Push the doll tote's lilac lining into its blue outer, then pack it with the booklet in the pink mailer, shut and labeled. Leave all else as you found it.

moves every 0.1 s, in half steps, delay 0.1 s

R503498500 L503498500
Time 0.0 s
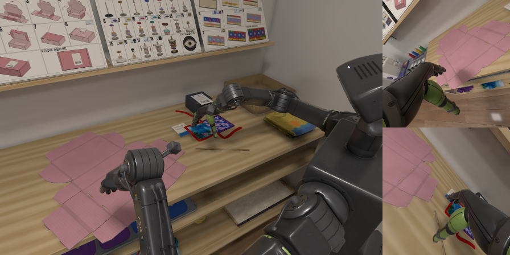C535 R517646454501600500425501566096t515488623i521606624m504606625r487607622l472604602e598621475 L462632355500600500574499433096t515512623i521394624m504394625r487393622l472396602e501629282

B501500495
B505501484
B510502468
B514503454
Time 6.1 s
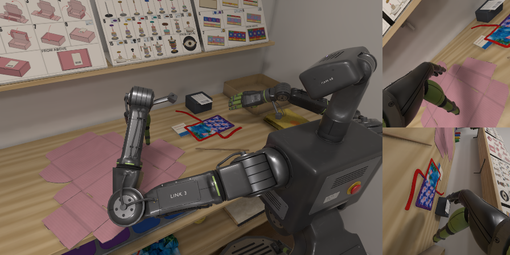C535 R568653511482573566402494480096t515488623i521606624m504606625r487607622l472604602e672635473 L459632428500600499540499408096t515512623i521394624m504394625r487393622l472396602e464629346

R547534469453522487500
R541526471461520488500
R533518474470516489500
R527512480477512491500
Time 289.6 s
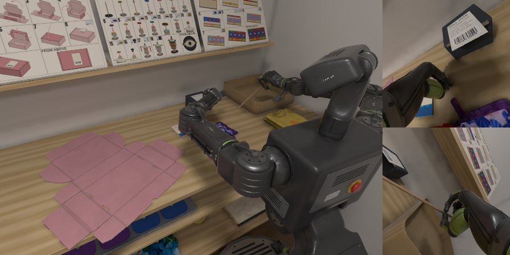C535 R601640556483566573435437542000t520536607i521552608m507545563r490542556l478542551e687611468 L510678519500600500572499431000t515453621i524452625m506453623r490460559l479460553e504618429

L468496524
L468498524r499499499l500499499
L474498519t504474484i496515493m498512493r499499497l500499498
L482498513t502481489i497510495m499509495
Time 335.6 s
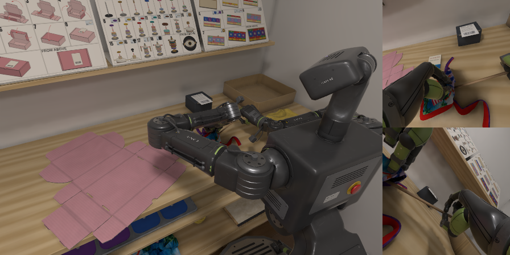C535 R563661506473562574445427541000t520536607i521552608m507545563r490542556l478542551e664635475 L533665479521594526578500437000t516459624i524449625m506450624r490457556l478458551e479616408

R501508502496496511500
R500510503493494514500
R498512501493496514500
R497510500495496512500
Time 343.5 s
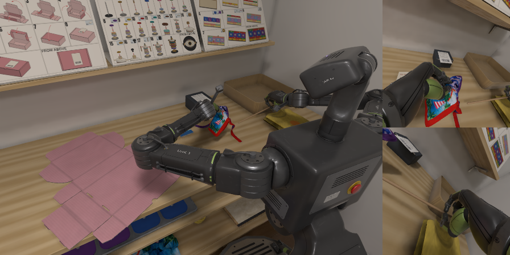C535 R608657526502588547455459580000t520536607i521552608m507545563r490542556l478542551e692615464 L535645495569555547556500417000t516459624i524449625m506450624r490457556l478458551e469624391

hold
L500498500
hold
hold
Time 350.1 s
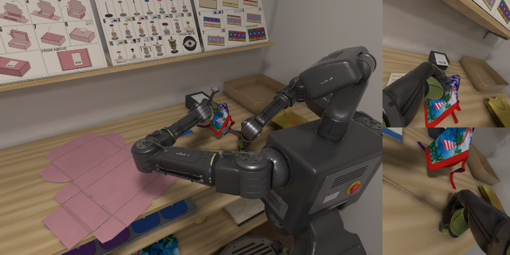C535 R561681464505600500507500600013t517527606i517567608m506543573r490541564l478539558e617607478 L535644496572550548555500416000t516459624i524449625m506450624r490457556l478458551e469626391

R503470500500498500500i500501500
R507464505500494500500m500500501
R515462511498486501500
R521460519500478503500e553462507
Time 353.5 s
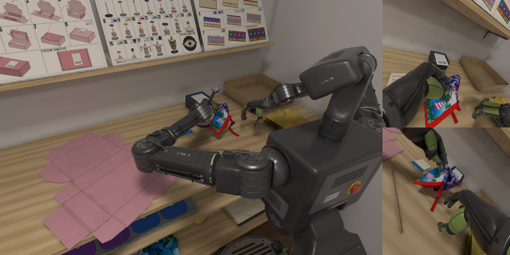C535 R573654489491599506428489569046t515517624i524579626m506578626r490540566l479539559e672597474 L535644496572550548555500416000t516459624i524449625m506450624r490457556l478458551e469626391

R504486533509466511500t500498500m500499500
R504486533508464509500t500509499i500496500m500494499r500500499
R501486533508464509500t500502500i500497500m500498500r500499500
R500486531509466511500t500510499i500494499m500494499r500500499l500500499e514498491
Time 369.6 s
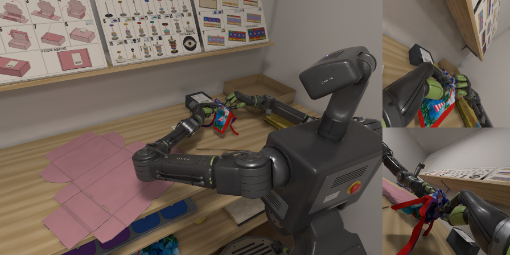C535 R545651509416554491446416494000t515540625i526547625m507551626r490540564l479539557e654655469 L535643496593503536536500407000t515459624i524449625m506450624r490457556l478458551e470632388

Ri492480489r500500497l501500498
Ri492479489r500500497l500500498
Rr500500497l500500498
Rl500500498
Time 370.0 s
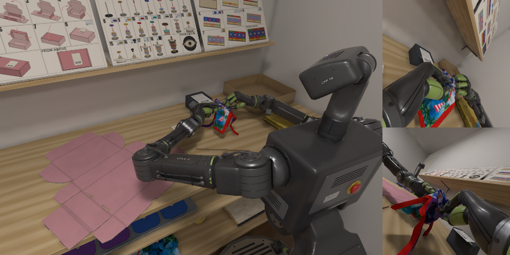C535 R545651509416554491446416494000t514540625i524548625m506551626r491540560l479540555e654655469 L535643496593503536536500407000t515459624i524449625m506450624r490457556l478458551e470632388

Rr500501497l500501498
Rl500501498
hold
Rr499501499l500501499
hold
Rr499501499l500501499
Rr500502499
hold
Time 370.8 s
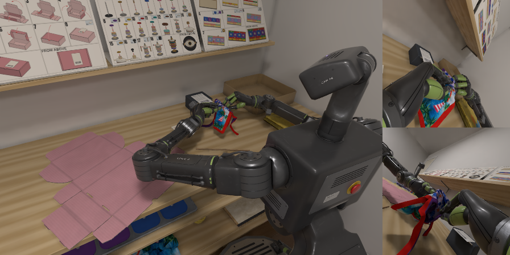C535 R545651509416554491446416494000t514540625i524548625m506551626r490543556l478542551e654655469 L535643496593503536536500407000t515459624i524449625m506450624r490457556l478458551e470632388

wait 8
R506494498502498499500
R512492498500498497500
R516486497499498496500
R520482496500496494500
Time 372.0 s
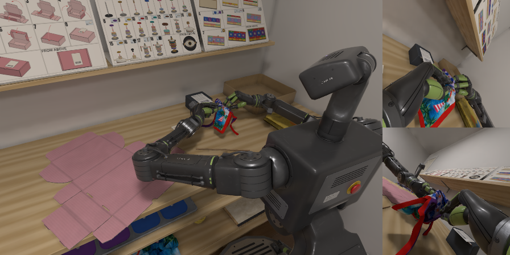C535 R547651509417556491445417494000t514540625i524548625m506551626r490543556l478542551e654654469 L535643496593503536536500407000t515459624i524449625m506450624r490457556l478458551e470632388

R525480495502496493500
R527480495502496493500
R522480495501496492500 L502500499
R519480495501496489500 L502502499
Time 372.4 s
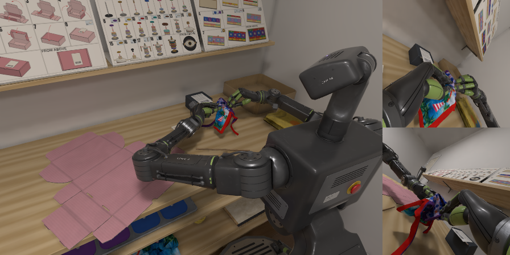C535 R552647509421560489441420491000t514540625i524548625m506551626r490543556l478542551e659650471 L535643496593503536536500407000t515459624i524449625m506450624r490457556l478458551e470632388

R509476492503496487500 L502504499
R502474490503496485500 L500506497
R498474491503498482500 L500508497
R498474491505498481500 L500510497
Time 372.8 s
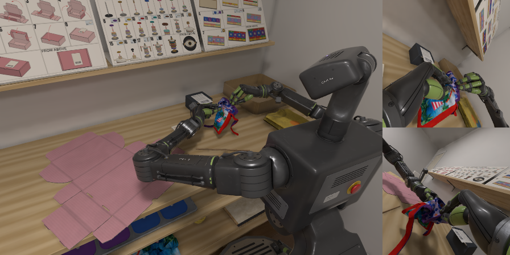C535 R554642507428568488433427489000t514540625i524548625m506551626r490543556l478542551e661643473 L535645496593503536536500407000t515459624i524449625m506450624r490457556l478458551e470633388

R495474488505498481500 L502510499
R494474490505498481500 L502510499
R494474490505498481500 L502510499
R494476490503498482500 L502510499
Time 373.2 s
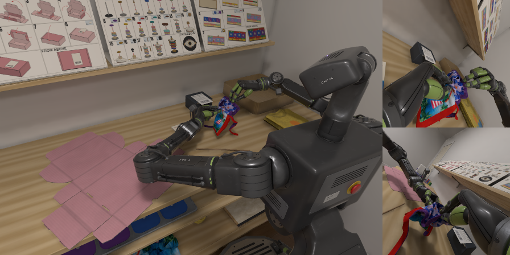C535 R553638506439578489423438485000t515540625i524548625m506551626r490543556l478542551e661634477 L535647496593503536536500407000t515459624i524449625m506450624r490457556l478458551e470635388

R493478488503498482500 L500510497
R491482489505498481500 L500510497
R488488489505498478500 L500510497498500501500
R487492490505498478500e473458512 L502508499500500503500
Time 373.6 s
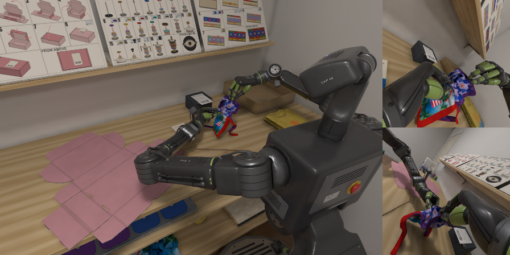C535 R552634504451587491415451482000t515540625i524548625m506551626r490543556l478542551e658626479 L535650496593504536536500407000t515459624i524449625m506450624r490457556l478458551e471636388

R484494490505498481500e472460510 L500508500500500503500
R484496490505498481500 L502510499
R485496492506498479500 L502508499500500503500
R485494489506498479500 L500510497
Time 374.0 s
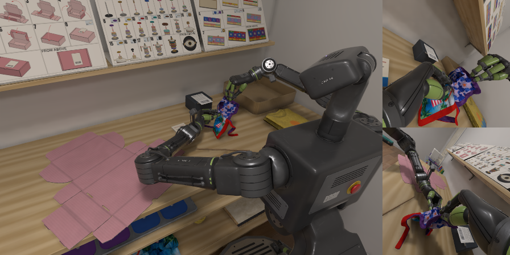C535 R549634502466594493408465480000t515541625i524548625m506551626r490543556l478542551e652618481 L535653496593505536536500407000t515459624i524449625m506450624r490457556l478458551e471636388

R485496489505498481500 L500508497
R488496492503500482500 L502508499498500501500
R491496492504500486500 L502506499
R495496494504500492500 L502504499
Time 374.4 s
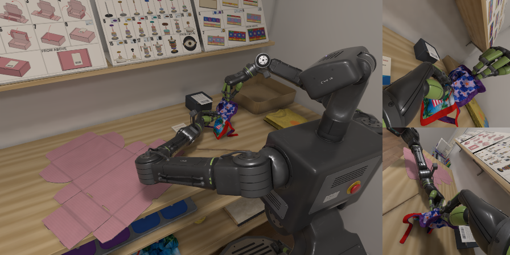C535 R546634500481598496404481478000t515541625i524548625m506551626r490543556l478542551e644611482 L535655496593507536536500407000t515459624i524449625m506450624r490457556l478458551e471637388

hold
hold
hold
hold
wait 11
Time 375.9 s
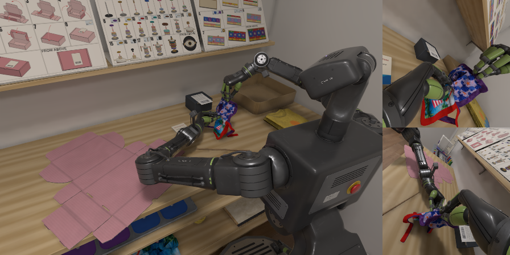C535 R546633500482598497404482478000t515541625i524548625m506551626r490543556l478542551e643610482 L535655496593507536536500407000t515459624i524449625m506450624r490457556l478458551e471637388

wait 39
R496498498501500492500
R492498496503500482500
R486496496507500474500
R483498496509502467500
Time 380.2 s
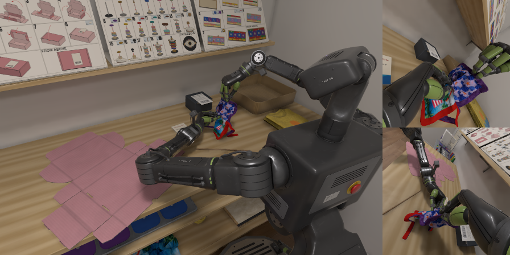C535 R545634500494600499403494477000t515541625i524548625m506551626r490543556l478542551e637606482 L535655496593507536536500407000t515459624i524449625m506450624r490457556l478458551e471637388

R481498495509504464500
R481498495509504464500
R481500495507502465500
R483502496507502468500
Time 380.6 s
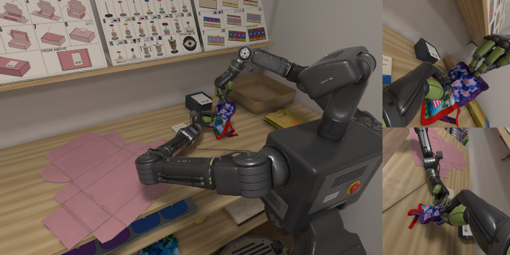C535 R541634500518598504404519480000t515541625i524548625m506551626r490543556l478542551e625599480 L535655496593507536536500407000t515459624i524449625m506450624r490457556l478458551e471637388

R489506496508502475500
R492510496504500483500
R496516498502500490500
R497518500502500493500
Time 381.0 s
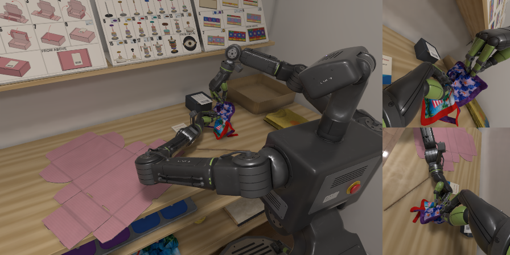C535 R539636499535593507408535481000t515541625i524548625m506551627r490543556l478542551e612596475 L535655496593507536536500407000t515459624i524449625m506450624r490457556l478458551e471637388

R497520500503500495500
R497520497502500496500e486502496
R497516497502500496500
R499508498500500497500
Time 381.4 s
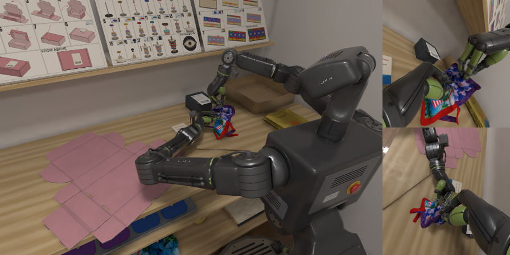C535 R538641499539592508410540482000t515541625i524548625m506551627r490543556l478542551e608597474 L535656496593507536536500407000t515459624i524449625m506450624r490457556l478458551e471637388

R502504499
hold
hold
hold
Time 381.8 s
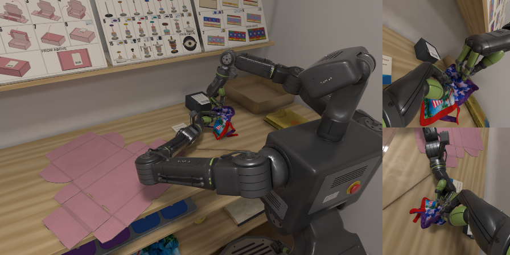C535 R538641499540591508410540482000t515541625i524548625m506551627r490543556l478542551e608597473 L535655496593507536536500407000t515459624i524449625m506450624r490457556l478458551e471637388

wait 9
R504502499500498500500
R508506501500496503500
R511512501500496506500
R513514503498494507500
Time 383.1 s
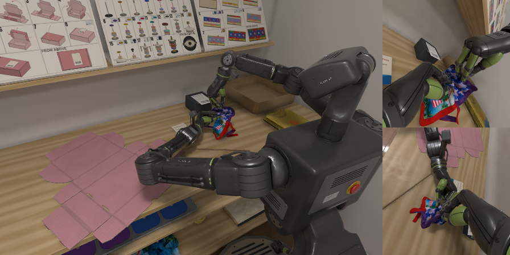C535 R539643500538592509410539480000t515541625i524548625m506551627r490543556l478542551e610598475 L535655496593507536536500407000t515459624i524449625m506450624r490457556l478458551e471637388

R513516503498494507500
R513516503498494507500
R513514503499494508500
R514512501498494510500
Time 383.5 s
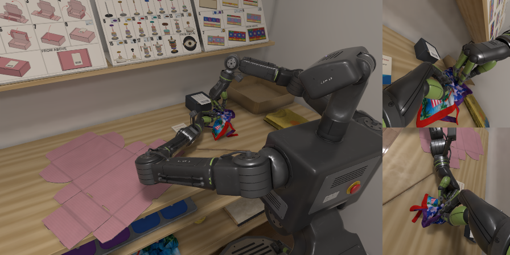C535 R541647501533594509409534476000t515541625i524548625m506551627r490543556l478542551e614601477 L535655496593507536536500407000t515459624i524449625m506450624r490457556l478458551e471637388

R515512503498496510500
R515512503498496510500
R513510503496496511500
R514510504496496511500
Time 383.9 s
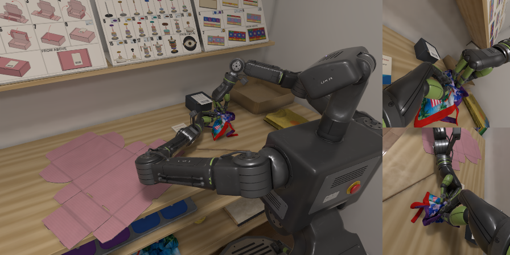C535 R543650501526596508408527472000t515541625i524548625m506551627r490543556l478542551e620604479 L535655496593507536536500407000t515459624i524449625m506450624r490457556l478458551e471637388

R514510504498496510500
R514512504496496508500
R511510501496496508500
R508506501498496507500
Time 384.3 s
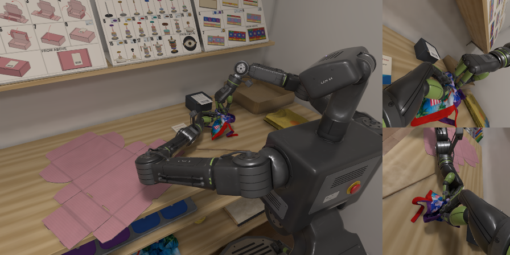C535 R545653502518598506407519468000t515541625i524548625m506551627r490543556l478542551e627609481 L535655496593507536536500407000t515459624i524449625m506450624r490457556l478458551e471637388

hold
hold
hold
hold
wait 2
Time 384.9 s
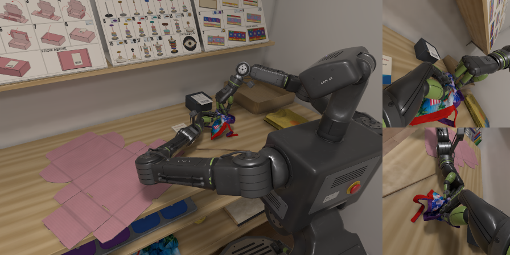C535 R546654502516598506407517467000t515541625i524548625m506551627r490543556l478542551e627610481 L535655496593507536536500407000t515459624i524449625m506450624r490457556l478458551e471637388

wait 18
R502490499500500503500 L502496499
R502482499498500504500 L502494499
R503472497497502505500 L503492497
R503464497498502507500e510484499 L503492497
R502456499498502510500 L502492499
